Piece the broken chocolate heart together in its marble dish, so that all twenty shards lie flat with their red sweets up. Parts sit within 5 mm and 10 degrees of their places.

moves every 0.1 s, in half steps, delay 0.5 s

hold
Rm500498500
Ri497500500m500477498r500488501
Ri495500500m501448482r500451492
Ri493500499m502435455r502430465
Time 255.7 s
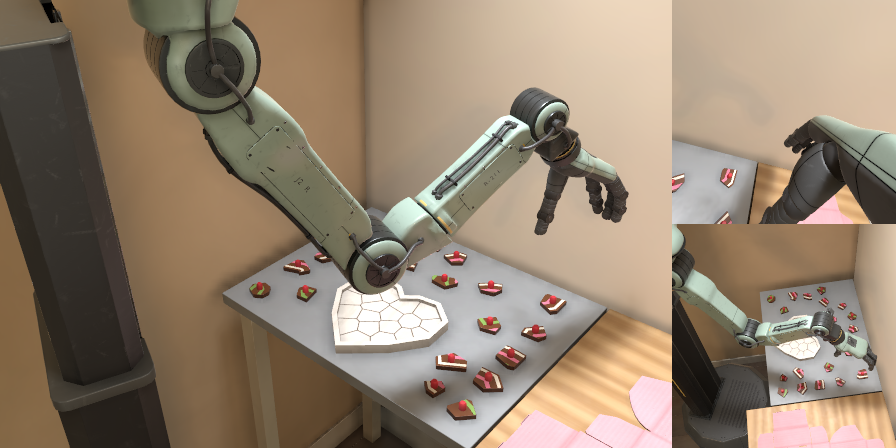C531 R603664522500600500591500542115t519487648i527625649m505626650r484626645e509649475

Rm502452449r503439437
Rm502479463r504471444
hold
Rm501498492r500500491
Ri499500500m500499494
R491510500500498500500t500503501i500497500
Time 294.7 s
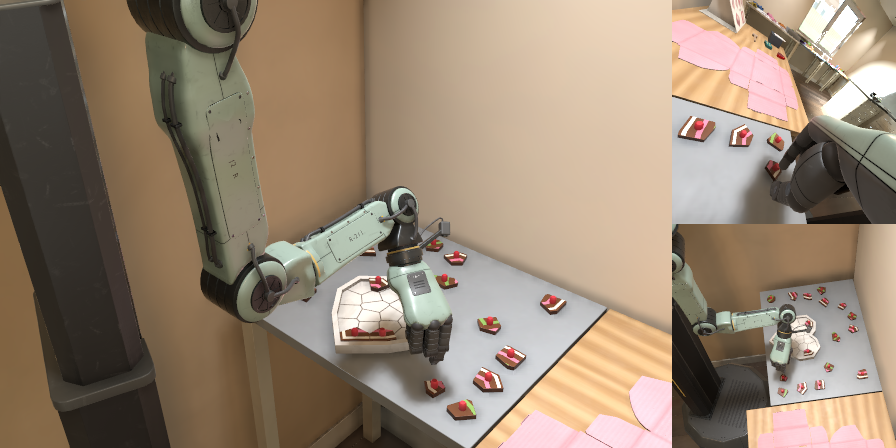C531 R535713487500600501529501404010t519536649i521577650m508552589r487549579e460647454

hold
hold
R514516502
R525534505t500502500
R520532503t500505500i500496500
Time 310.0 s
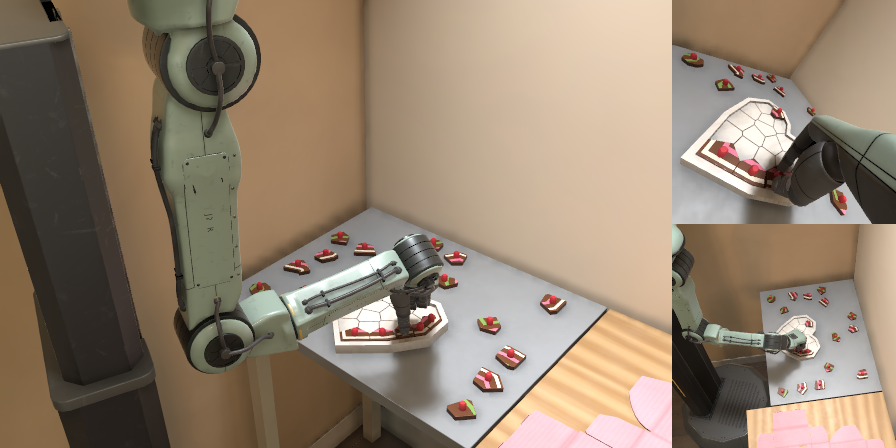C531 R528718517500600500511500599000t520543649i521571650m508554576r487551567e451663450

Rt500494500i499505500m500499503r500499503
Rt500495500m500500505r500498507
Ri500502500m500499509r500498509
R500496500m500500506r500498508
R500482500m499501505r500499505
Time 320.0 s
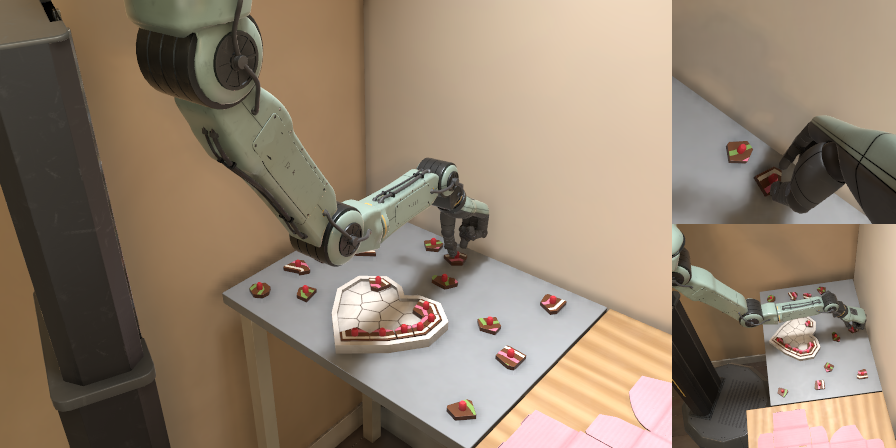C531 R564720585500600500570500571009t519536648i521577650m508552589r487548580e493649494

Rt500499500i500499500
Rt501504499i501497499m500500499r500500499
Rt501507498i501493498m500500496r500500497
R500496500t501510497i501491497r500500496
R500490500m500500496
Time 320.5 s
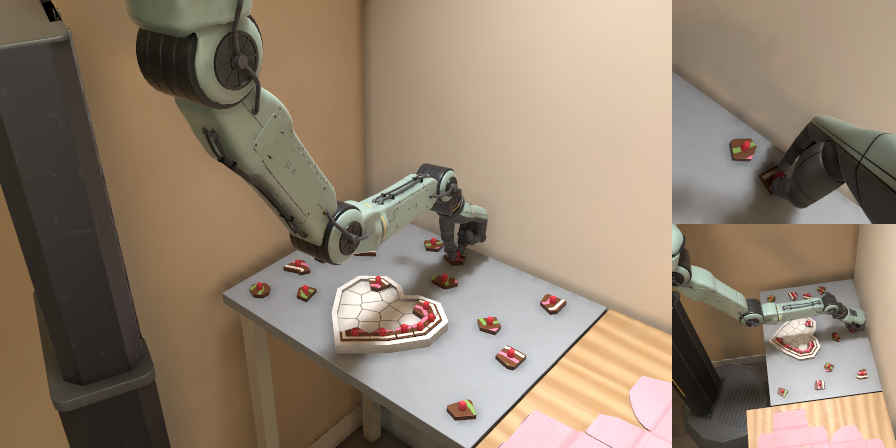C531 R564722585500600500570500571002t519541649i521572650m508552589r487548580e493649494

R500478500t501510497i502491497m500500496r500500496
R497466499m500500496
R485460492500496500500m500500496r500500497
R466462482500490500500m500500496r500501497
R442466471500484500500
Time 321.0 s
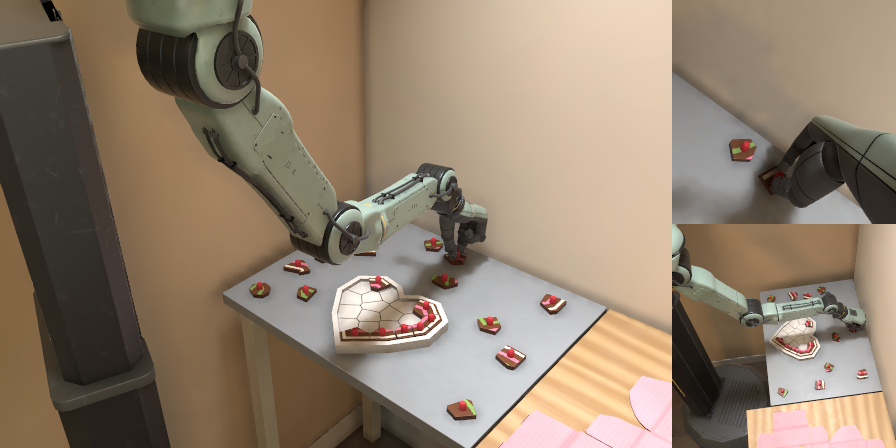C531 R564721585500600500570500571000t519543648i521570650m508552586r487548576e493649494

R424472461500478500500m500500497r500501497
R414484454499474503500m500501497r500501497
R410496452499472503500
R408500453498472501500
R408502453498472501500t502509497r500502499
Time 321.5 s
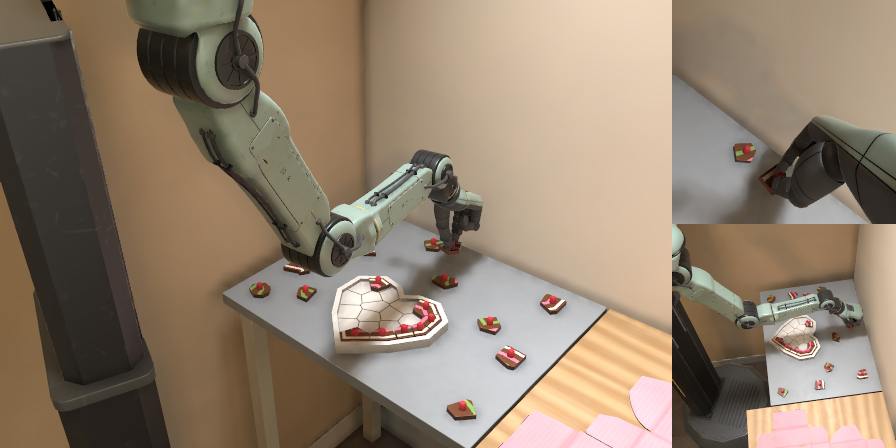C531 R559712582500600500567500574000t519543648i522570650m508553580r487549572e489652490

R409502455501472502500
R409502455499474503500
R415504456499474503500
R424508461499476503500
R439512468499482503500
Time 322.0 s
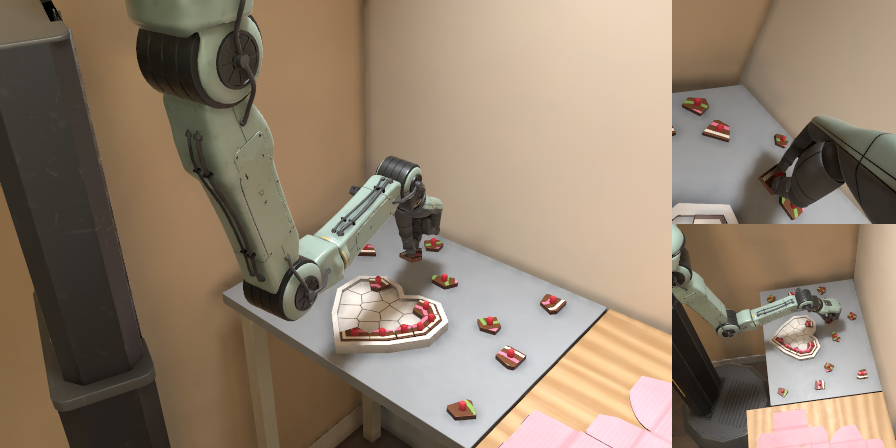C531 R535709570501600500546500589000t519543648i522570650m508554576r487550568e475660474

R458514479499488503500
R476512488501492502500
R491506496500496500500
R497504499
R500502500
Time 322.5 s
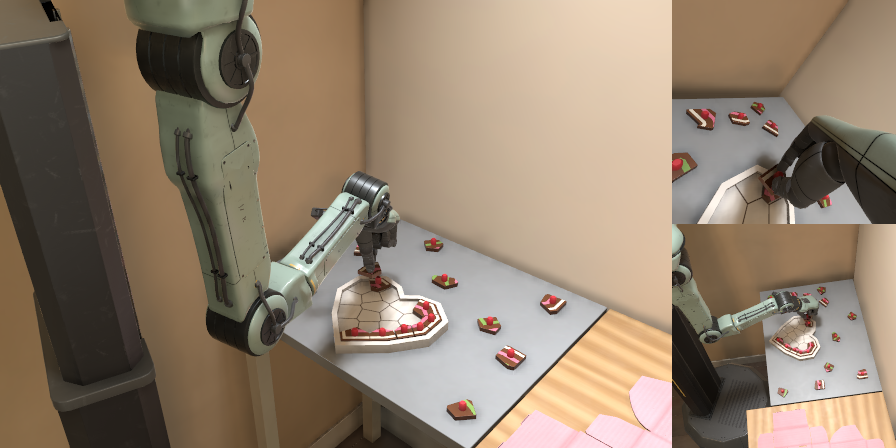C531 R511710557501600500523500597000t519543648i522570650m508554576r487552568e461663456

hold
hold
hold
R500504500500512500500t503510498i500492498m500500499
R500508500500522500500
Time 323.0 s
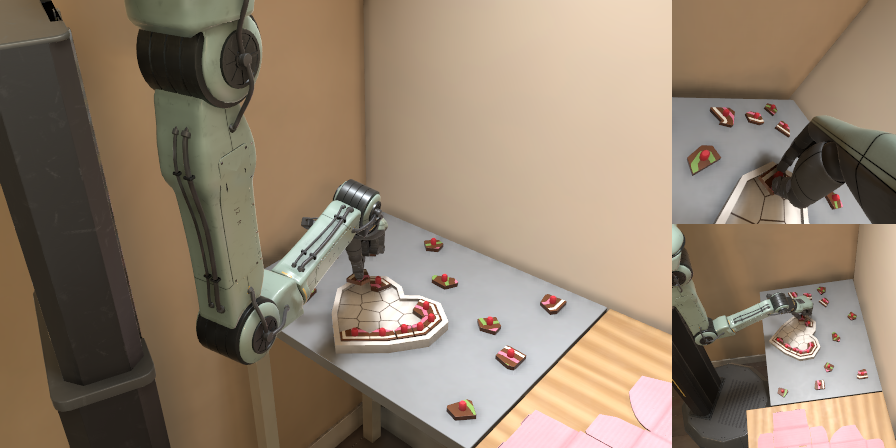C531 R507712556500600500520500598000t519543648i522570650m508554576r487552568e459664453

R500512500500516500500
R500514500
R500518500
R501520502
R500512500
hold
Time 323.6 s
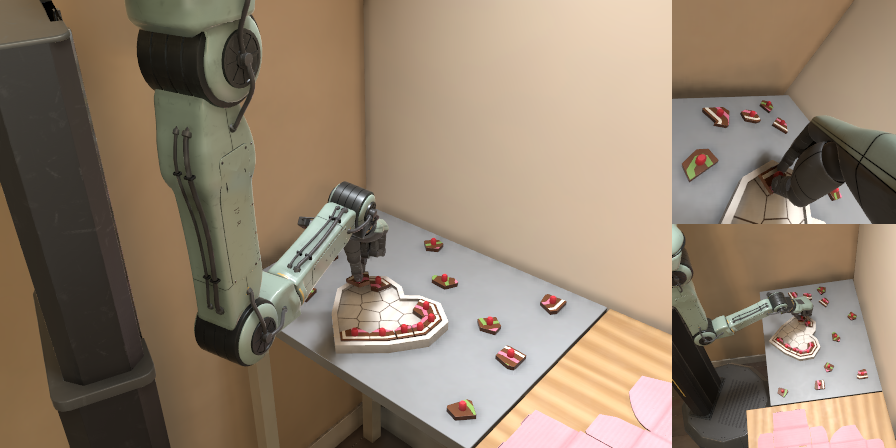C531 R507714556500600500530500595000t521543649i521571650m508554576r487552568e459664452

hold
R500500500t500509497
R500492500
R500482500
R500478500
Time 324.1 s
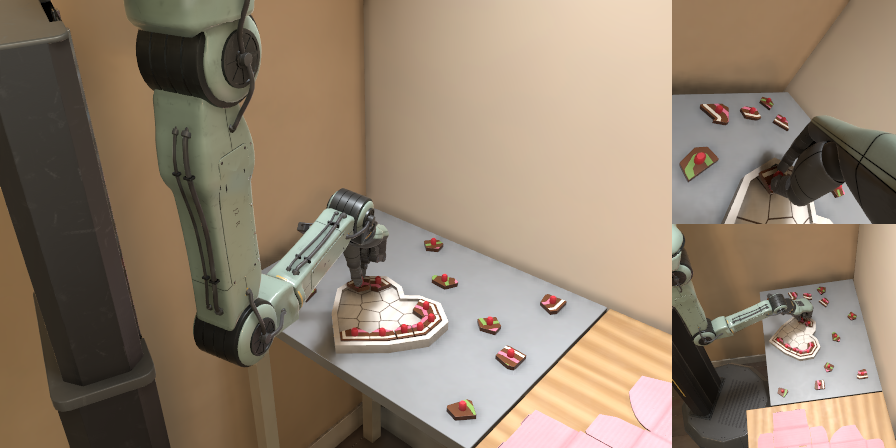C531 R507716556500600500530500595000t521543649i521570650m508554575r487552568e459663452

R500484500
R500492500
hold
hold
R500486500500496500500
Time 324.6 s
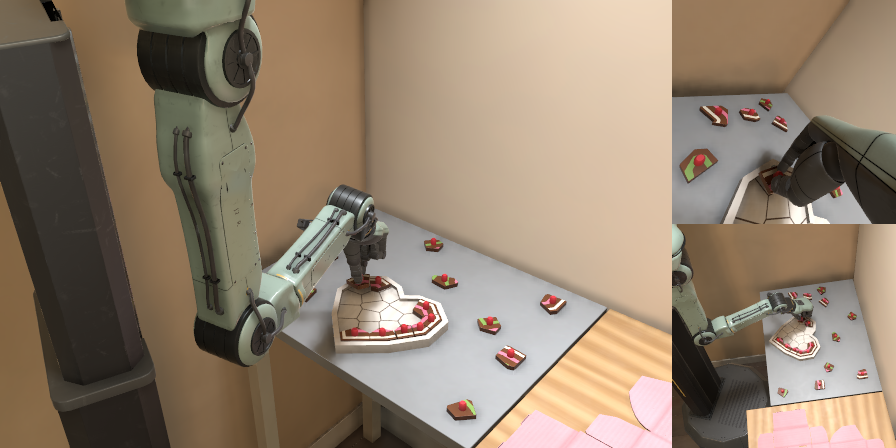C531 R507713556500600500530500595000t521543649i521570650m508554575r487552568e459664452

R500476500500488500500
R500486500501480502500
R502502499501476502500
R502512499500480500500
R500514500500486500500t499509497i502491497
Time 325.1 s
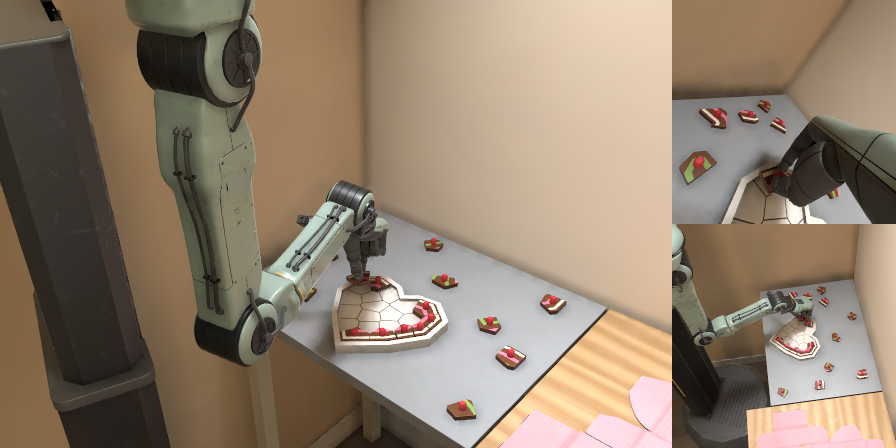C531 R507711556500600500529500596000t521543649i521570650m508554575r487552568e459664452

R500508500500492500500
R500504500500496500500
hold
hold
hold
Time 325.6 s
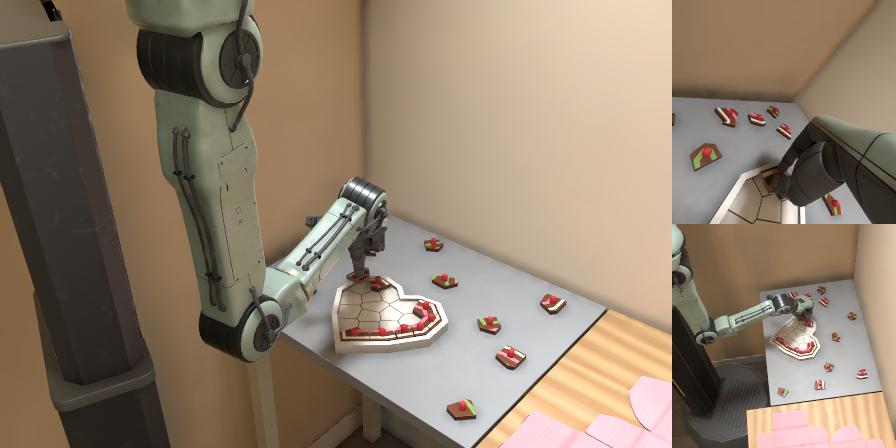C531 R508711556500600500513500599000t521543649i521570650m508554575r487552568e460664454

R500512500500508500500
R501524502500512500500
R500526500500508500500
R500520500
R500512500500502500500t503509497
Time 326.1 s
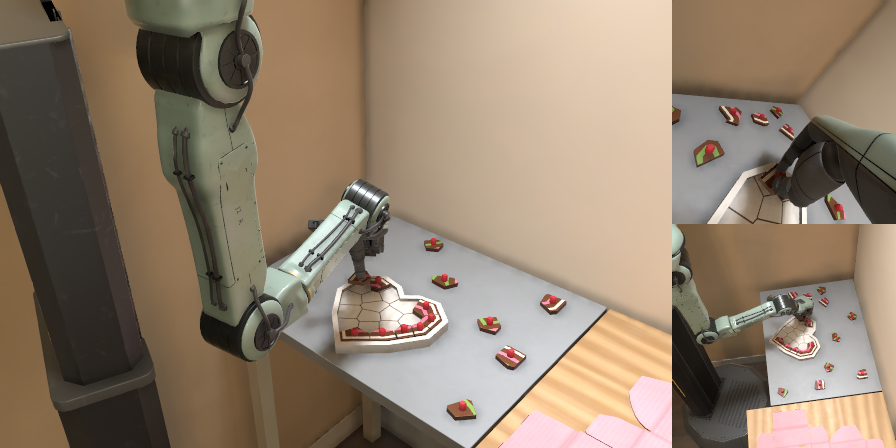C531 R508712556500600500510500600000t518543648i522570650m508554575r487552568e461664455

hold
hold
R502504504500498500500
R503506505500496500500t502507498i500494498
R502508504t501503499i500498499
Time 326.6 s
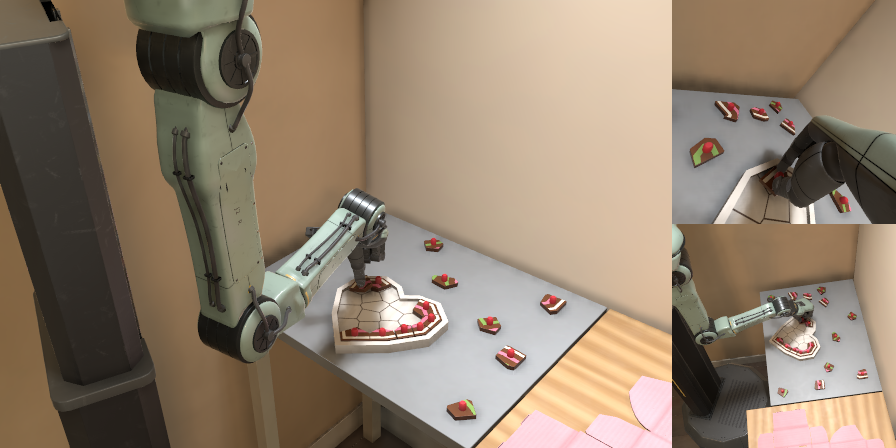C531 R508717556500600500516500599000t518543648i522570650m508554575r487552568e460664454

Rt500501500i500501500
R503506501t500500499
R503504501t500499500i500502501
Ri500503501
Rt500498500i499505501
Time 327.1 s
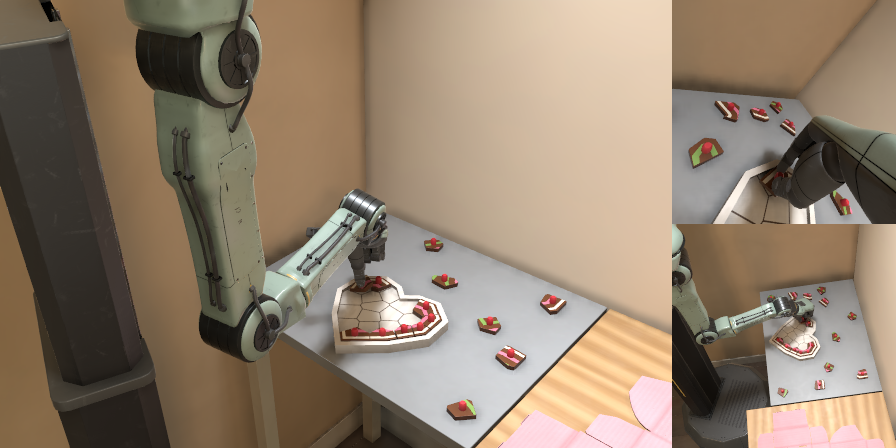C531 R508717557500600501515499599001t519542648i522569650m508554575r487552568e460663455

Rt500497500i499507500
Rt500496500i499508500
Ri499508501
Rt500497500i499507501
Ri499506501
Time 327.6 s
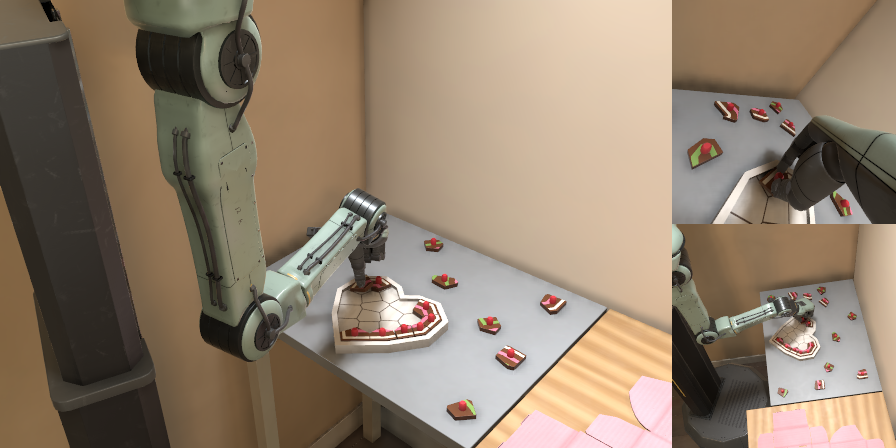C531 R508717557500600501515499599003t519539648i522570650m508554575r487552568e461664455

hold
R502498499t501501500i499502500m500499514r500496512
R502482499t501505499i500496499m500499512r500497510
R500472500499498498500t502510498i501491498m500500505r500499504
R499478498500498496500t501509498i501491498m500500496r500500497
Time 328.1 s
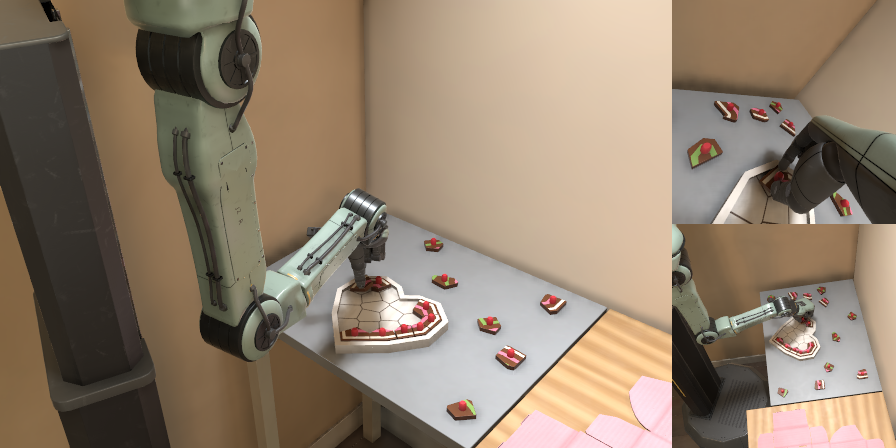C531 R508717557500600501515499599009t519536648i522576649m508554575r487552568e461664455

R497488499500498491500t500495502i499504502m500500503r500499503
R497490499501496484500t499493502i499506502r500499505
R499490498501496479500t499492502m500500503
R498492496501496479500m500500502
R497492499500496482500
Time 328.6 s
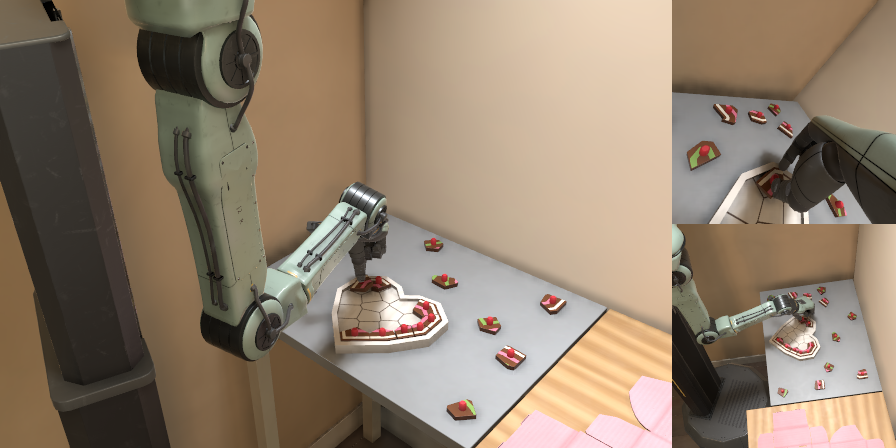C531 R508713557502600500514499599000t520544646i522571648m508553584r487549574e460664455

R497492499499496485500
R499496498499496489500
R500498500502498495500
hold
hold
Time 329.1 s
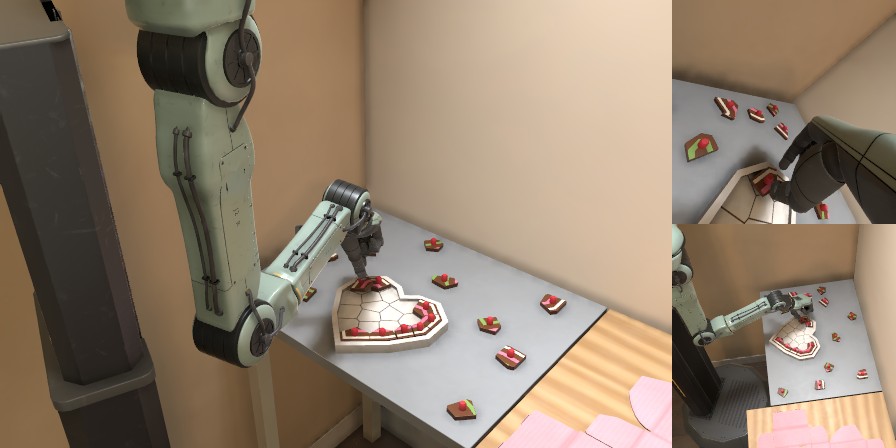C531 R508710557519598501510497599010t519536649i521577650m508552589r487548579e458663451

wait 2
R494520501
R487538502501500497500t500502500i500499500
R492536502t500505500i500496500
R500524500t500505500
R504512500t500505500i500496500
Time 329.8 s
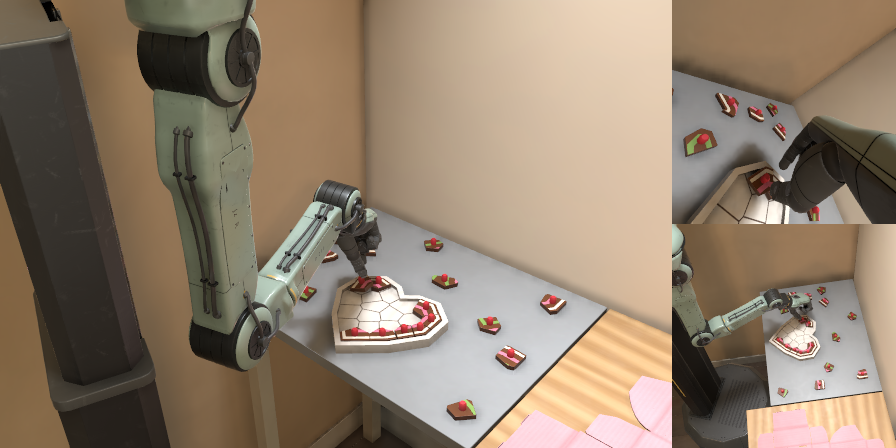C531 R508709557524597502508496600010t519536649i521577650m508552589r487548579e457663449

Rt500504500i500496500
R500502500t500504500i500496500
Rt500499500i501496500
Rt500503499i500498499
Rt501507498i501494498m500500498r500500498
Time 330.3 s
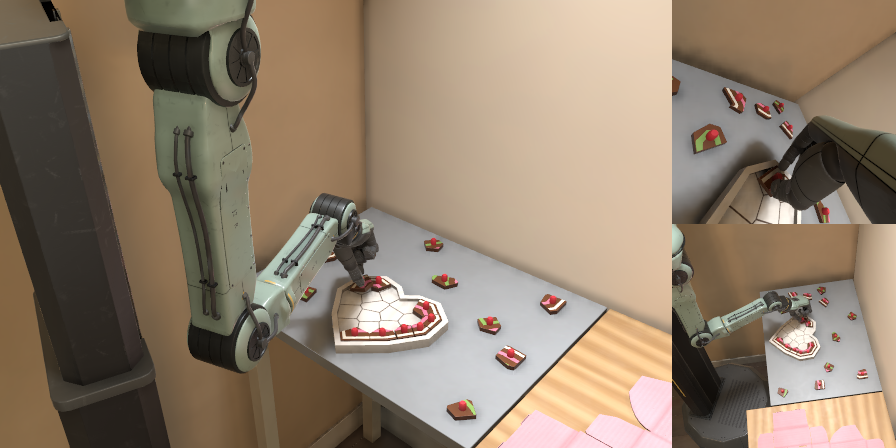C531 R507717557525597502508496600004t519540649i521574650m508552589r487548579e457663448

Rt501512497i501491497m500500496r500500496
R499496498t501511497
R500490500m500500496r500500496
R500476500i501490497m500500496r500500497
R500466500m500500496r500500497
R502468499500504504500m500500496r500501497
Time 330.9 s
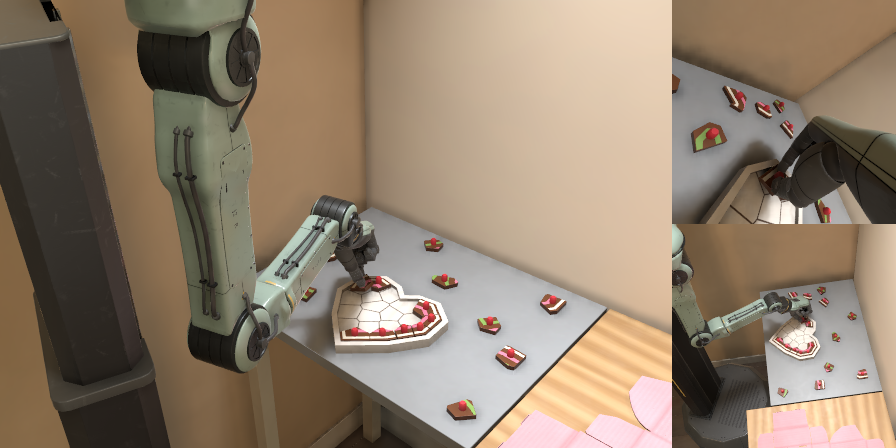C531 R507717557525597502508496600000t519542649i521571650m508552588r487548578e457663448

R504476498501508511500
R504486498501514515500m500500496r500501497
R503496496501518520500
R503502496500520522500m500501497r500501497
R504506495499520521500
